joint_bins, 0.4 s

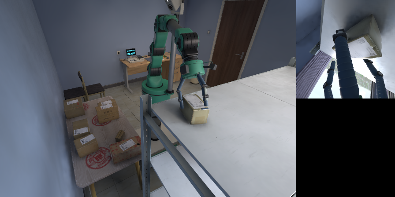R joints -68 27 1 70 4 45 84, 379 916 806, 17 57 -80, -24 -77 -60, 121. Torso joints 278. Camera 843 1281 1190, -42 -73 -53, -87 50 0

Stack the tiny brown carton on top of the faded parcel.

129 118 126 133 128 135 128 240 128
